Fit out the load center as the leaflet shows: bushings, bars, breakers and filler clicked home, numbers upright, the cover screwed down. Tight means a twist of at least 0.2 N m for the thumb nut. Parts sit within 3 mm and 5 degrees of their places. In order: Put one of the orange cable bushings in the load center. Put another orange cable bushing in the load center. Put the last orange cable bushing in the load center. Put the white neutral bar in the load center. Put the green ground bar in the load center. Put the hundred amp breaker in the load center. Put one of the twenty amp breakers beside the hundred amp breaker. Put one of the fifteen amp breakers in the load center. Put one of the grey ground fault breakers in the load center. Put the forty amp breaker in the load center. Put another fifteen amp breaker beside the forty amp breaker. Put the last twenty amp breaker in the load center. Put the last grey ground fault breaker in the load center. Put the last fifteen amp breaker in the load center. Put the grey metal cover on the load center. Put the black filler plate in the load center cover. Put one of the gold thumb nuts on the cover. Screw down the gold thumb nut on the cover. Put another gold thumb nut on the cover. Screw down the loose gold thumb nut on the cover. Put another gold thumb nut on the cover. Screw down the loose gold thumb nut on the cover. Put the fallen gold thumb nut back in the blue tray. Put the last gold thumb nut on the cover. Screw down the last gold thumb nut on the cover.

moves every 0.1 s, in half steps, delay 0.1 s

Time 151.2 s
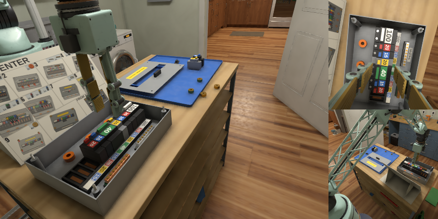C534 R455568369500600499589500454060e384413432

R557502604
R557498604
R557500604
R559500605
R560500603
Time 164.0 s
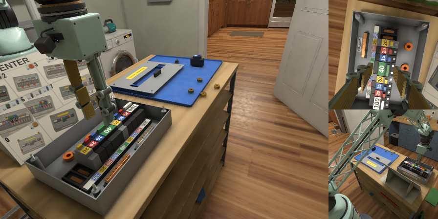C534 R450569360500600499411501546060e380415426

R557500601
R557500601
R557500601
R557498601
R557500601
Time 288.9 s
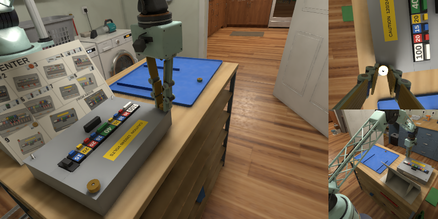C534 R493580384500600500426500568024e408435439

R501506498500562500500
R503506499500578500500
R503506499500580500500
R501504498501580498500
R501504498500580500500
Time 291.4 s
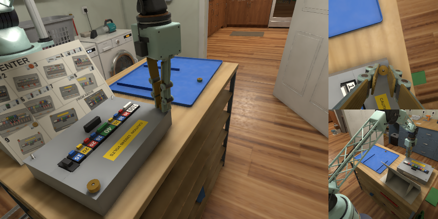C534 R492581384500600500556500417024e407435439

R502504501501582498500
R502504501500580500500
R502504501500580500500
R504504502501574498500
R502504501501548498500
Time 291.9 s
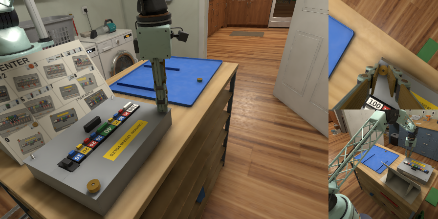C534 R492581384500600500487500401024e407435439

R502504501500520500500
hold
hold
R500500500
hold
hold
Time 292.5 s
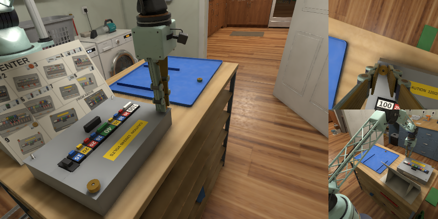C534 R492581384500600500466500406024e407435439

hold
R500500500500500500511
hold
hold
hold
hold
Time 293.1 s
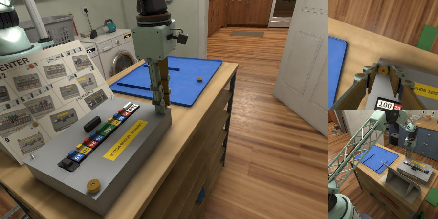C534 R492581384500600500466500406035e407435439

R502502501
R504504500500498500500
R503504499500472500500
R501502498500440500500
R500500500501420498500
R500500500501416498500
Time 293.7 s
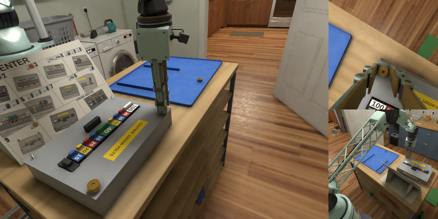C534 R493581384500600500493500400035e408436439

R500500500500416500500
R500500500500416500500
R502500501500416500500
R500500500500416500500
R500500500500418500500
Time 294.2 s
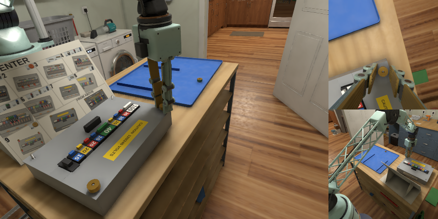C534 R493581384500600500564500423035e408436439

R500500500500416500500
R500500500500416500500
R500500500500416500500
R500500500500418500500
R500500500500418500500
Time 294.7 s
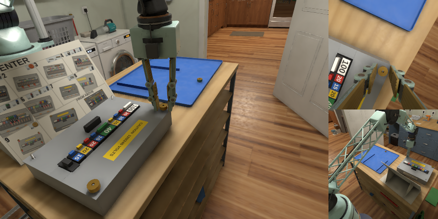C534 R493581384500600500599500488035e408436439

R500500500500416500500
R500500500500416500500
R500500500500416500500
R500500500500418500500
R500500500500418500500
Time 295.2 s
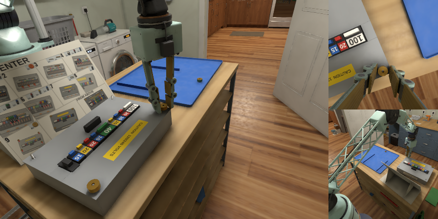C534 R493581384500600500581500559035e408436439

R500502500500416500500
R500500500500416500500
R500500500500416500500
R500500500500416500500
R499500502500416500500
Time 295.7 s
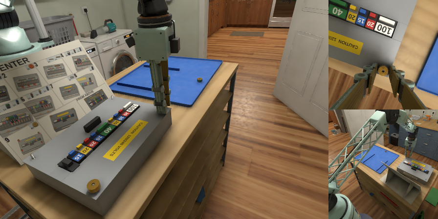C534 R493581384500600500518500598035e408436439

R500500500500418500500
R500500500500416500500
R500500500500416500500
R500500500500416500500
R500500500500418500500
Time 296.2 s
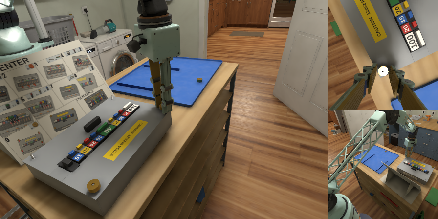C534 R493581384500600500446500584035e408436439

R500500500500416500500
R500498500500416500500
R500500500500416500500
R500500500500418500500
R500500500501418498500
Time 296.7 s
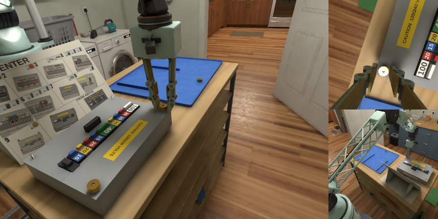C534 R493581384500600500403500524035e408436439

R500500500501416498500
R498500499500416500500
R500500500500432500500
R500500500500464500500
hold
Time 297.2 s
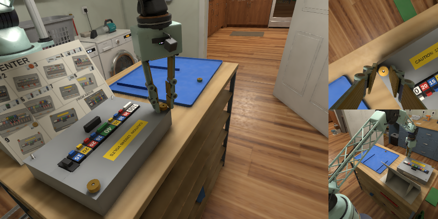C534 R493581384500600500409500458035e408436439

R500500500500500500500
hold
hold
R500500500500500500465
hold
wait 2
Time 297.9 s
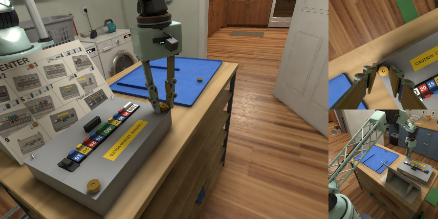C534 R493581384500600500410500457035e407436439

hold
hold
R502500501500516500500
R502500501500548500500
R502500501500572500500
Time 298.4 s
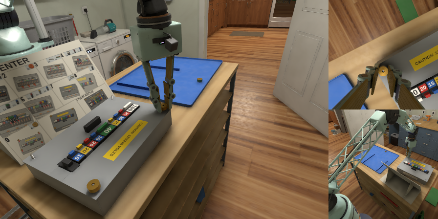C534 R493581384500600500408500460024e407436439

R500502500500582500500
R500502500500584500500
R502502501500586500500
R502502501500584500500
R502502501500584500500
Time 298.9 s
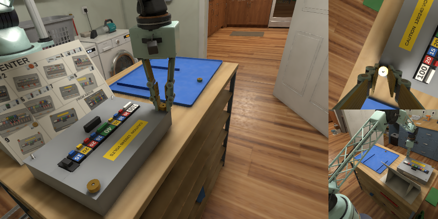C534 R493581384500600500404500529024e407436439

R500502500500584500500
R500502500500584500500
R500502500500584500500
R502502501502584501500
R502502501500584500500
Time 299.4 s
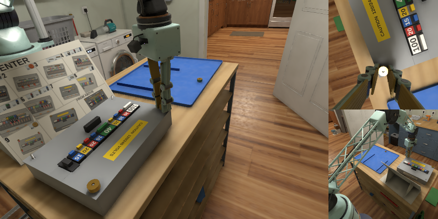C534 R493581384500600500451500587024e408436439

R502502501500584500500
R500502500500584500500
R500502500500584500500
R500502500500584500500
R502502501500584500500
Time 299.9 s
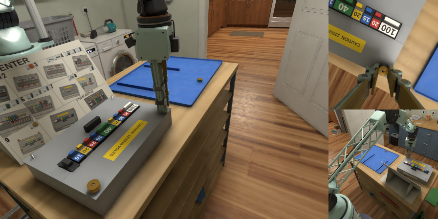C534 R493581384500600500524500597024e408436439

R502502501500584500500
R502502501500584500500
R500502500500584500500
R500502500500584500500
R500502500500584500500
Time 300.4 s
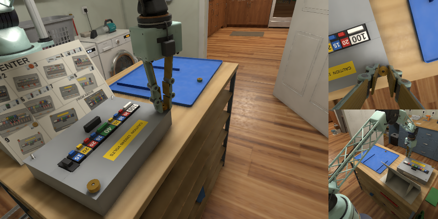C534 R493581384500600500584500554024e408436439

R502502501500584500500
R502502501500584500500
R502502501500584500500
R502502501500584500500
R502502501500584500500
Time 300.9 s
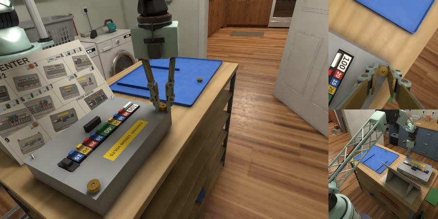C534 R493581384500600500598500482024e408436439

R502502501500582500500
R502502501500584500500
R502502501500584500500
R502502501500584500500
R502502501500584500500
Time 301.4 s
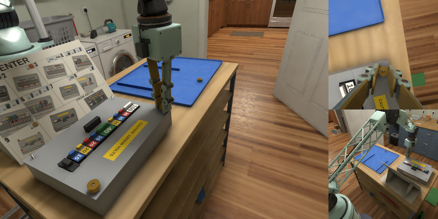C534 R493581384500600500559500419024e408436439

R502502501500584500500
R502502501500584500500
R502502501500584500500
R502502501500578500500
R502502501500550500500
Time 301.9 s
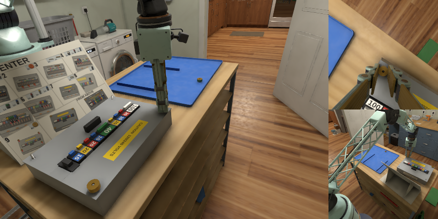C534 R493581384500600500488500401024e408436439

R502502501500520500500
hold
hold
R500500500500500500500
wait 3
R500500500500500500511
hold
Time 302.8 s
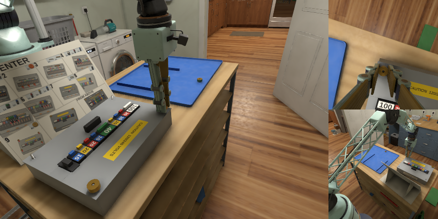C534 R493581384500600500465500406024e408436439

hold
hold
hold
hold
R500500500500498500500
R502500501500472500500
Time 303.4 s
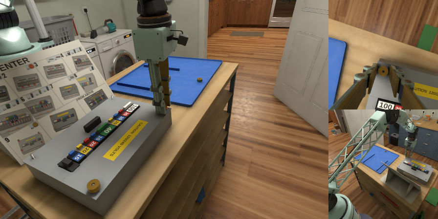C534 R493581384500600500465500406035e408436439

R502502501500444500500
R502502501500426500500
R500502500500420500500
R500500500500416500500
R500500500500416500500
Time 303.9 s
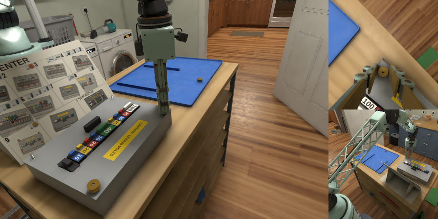C534 R493582384500600500519500402035e408436439

R500500500500416500500
R500498500500416500500
R500498500500416500500
R500500500500416500500
R500500500500416500500
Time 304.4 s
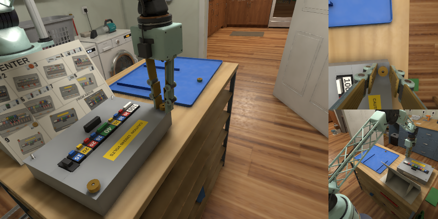C534 R493581384500600500582500442035e408436439

R500500500500418500500
R500500500500418500500
R500500500500416500500
R500500500500416500500
R500500500500416500500
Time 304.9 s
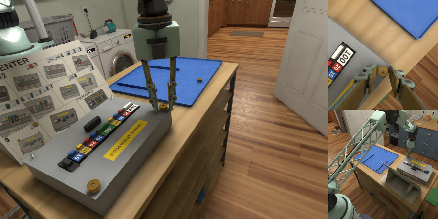C534 R493581384500600500599500514035e408436439

R500500500500416500500
R500500500500416500500
R500500500500416500500
R500500500500416500500
R500500500500416500500
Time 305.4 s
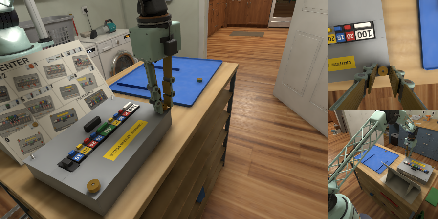C534 R493581384500600500562500578035e408436439

R500500500500418500500
R500500500500418500500
R500500500500416500500
R500500500500416500500
R500498500500416500500
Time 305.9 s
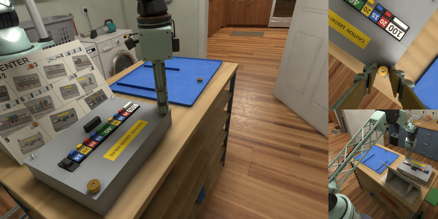C534 R493581384500600500492500600035e408436439

R500500500500416500500
R500500500500416500500
R500500500500418500500
R500500500500418500500
R500500500500416500500
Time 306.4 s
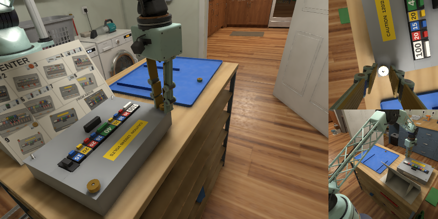C534 R493581384500600500426500567035e408436439

R500500500500416500500
R500500500500416500500
R500500500500416500500
R500498500500416500500
R500500500500418500500
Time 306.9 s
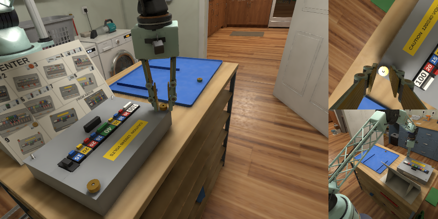C534 R493581384500600500400500498035e408436439

R500500500500428500500
R500500500500456500500
hold
hold
R500500500501502498465
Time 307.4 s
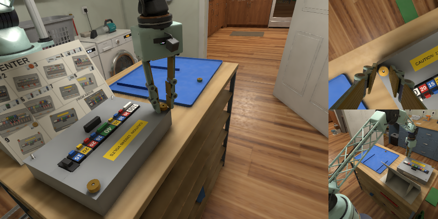C534 R493581384500600500410500457035e408436439

hold
R498500499500500500500
R500500500
hold
hold
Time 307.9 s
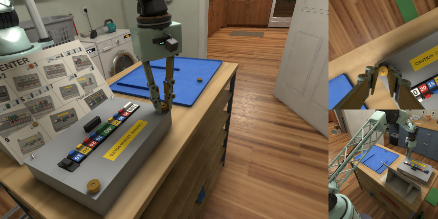C534 R493581384500600500410500457024e408436439

hold
R502500501500524500500
R502500501500558500500
R502500501500578500500
R502500501500584500500
R502500501500586500500
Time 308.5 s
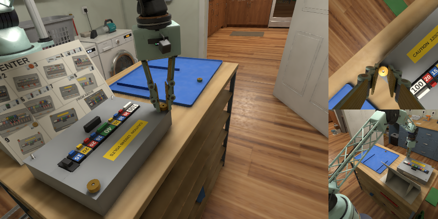C534 R493581384500600500401500489024e407436439

R502500501500586500500
R502500501500584500500
R502500501500584500500
R502500501500586500500
R502500501500586500500
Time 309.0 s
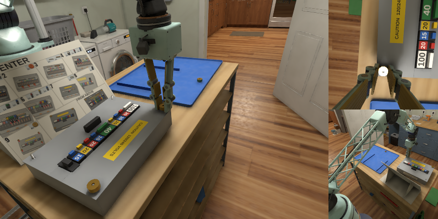C534 R493581384500600500420500560024e407436439

R502500501500584500500
R502500501502584501500
R502500501502586501500
R502500501502586501500
R502500501500584500500
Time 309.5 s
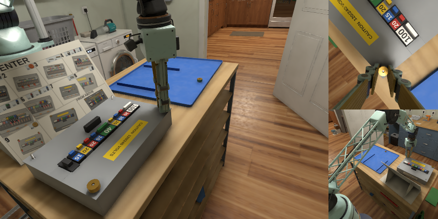C534 R493581384500600500483500599024e407436439

R502500501500584500500
R502500501502586501500
R502500501500586500500
R502500501500584500500
R502500501501584498500
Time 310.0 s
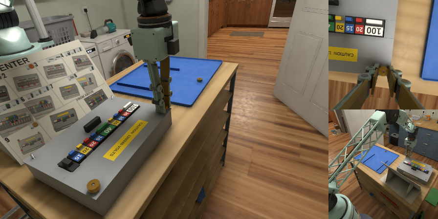C534 R493581384500600500556500583024e408436439

R502500501501584498500
R502500501500584500500
R502500501500584500500
R502500501500584500500
R502500501500584500500
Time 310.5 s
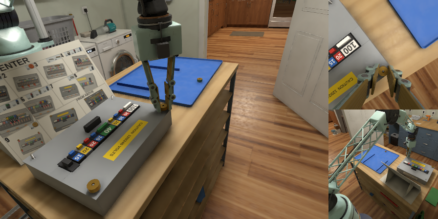C534 R493581384500600500597500523024e408436439

R502500501500584500500
R502500501500584500500
R502500501500584500500
R502500501500584500500
R502500501500584500500
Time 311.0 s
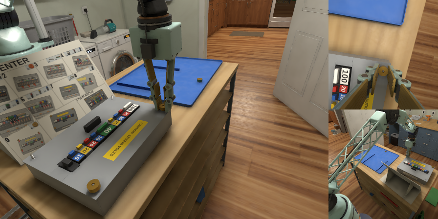C534 R493581384500600500586500450024e408436439

R502500501500584500500
R502500501500584500500
R502500501500584500500
R502500501500584500500
R502500501500584500500
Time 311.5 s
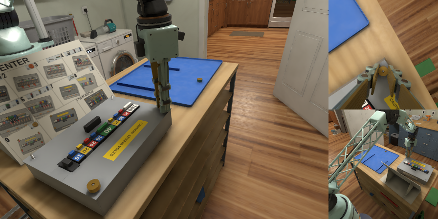C534 R493581384500600500528500404024e408436439

R502500501500584500500
R502500501500572500500
R502500501500540500500
R502500501500514500500
hold
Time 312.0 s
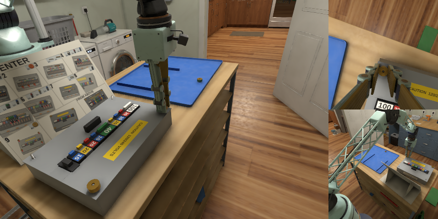C534 R493582384500600500467500406024e408436439

hold
R502500501500498500511
hold
hold
hold
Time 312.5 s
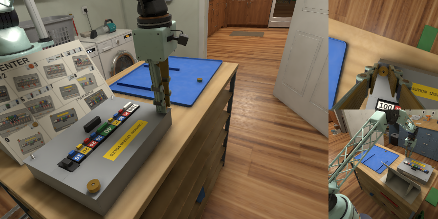C534 R493581384500600500466500406034e408436439

R498500499500488500500
R498500499500456500500
R500500500500428500500
R500500500500418500500
R500500500500416500500
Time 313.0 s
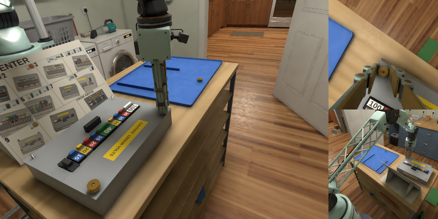C534 R493582384500600500500500400035e408436439

R500500500500416500500
R500500500500416500500
R500500500500416500500
R500500500500416500500
R500500500500416500500
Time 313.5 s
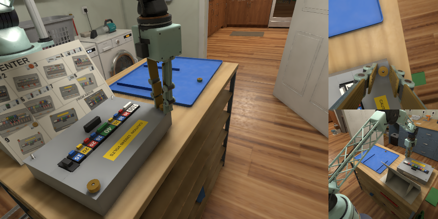C534 R493582384500600500569500427035e408436439

R500500500500416500500
R500500500500416500500
R500500500500416500500
R500500500500418500500
R500500500500418500500
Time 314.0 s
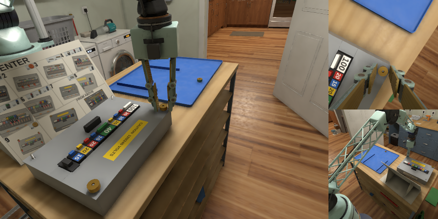C534 R493582384500600500600500495035e408436439

R500498500500416500500
R500500500500416500500
R500500500500416500500
R500500500500416500500
R500500500500416500500
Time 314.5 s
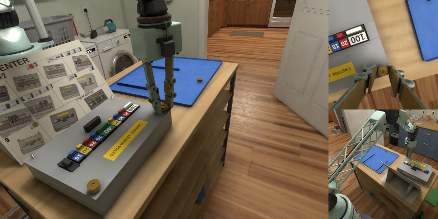C534 R493581384500600500576500564035e408436439

R500500500500418500500
R500500500500418500500
R500500500500416500500
R500498500500416500500
R500500500500416500500
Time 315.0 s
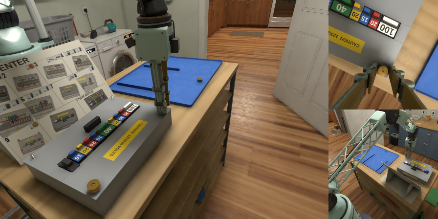C534 R493581384500600500512500599035e408436439

R500500500500416500500
R500500500500416500500
R500500500500416500500
R500500500500416500500
R500500500500418500500
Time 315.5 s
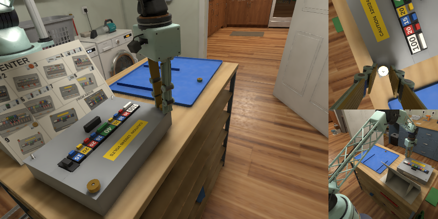C534 R493581384500600500440500580035e408436439

R500500500500418500500
R500500500500416500500
R500500500500416500500
R500500500500416500500
R500500500500416500500
